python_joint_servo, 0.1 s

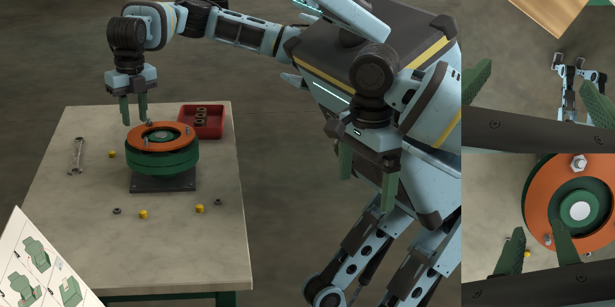R joints 138 40 -97 86 104 -96 128, 562 -245 174, -1 0 -100, -99 -13 1, 33. L joints 153 78 -89 118 -66 116 -134, 362 393 249, 0 0 -100, 0 -100 0, 110. Torso joints 376. Base. Camera 993 1224 817, -38 -82 -44, -90 43 -2
right.servo_j([2.413, 0.698, -1.697, 1.500, 1.821, -1.681, 2.236])
right.gripper.move(0.033)
left.servo_j([2.672, 1.353, -1.556, 2.063, -1.153, 2.017, -2.334])
left.gripper.move(0.110)
torso.move(0.376)
base.move(0.000, 0.000, 0.000)

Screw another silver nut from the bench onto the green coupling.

right.servo_j([2.350, 0.545, -1.677, 1.335, 1.787, -1.661, 1.862])
left.servo_j([2.669, 1.354, -1.557, 2.064, -1.154, 2.014, -2.336])
torso.move(0.377)
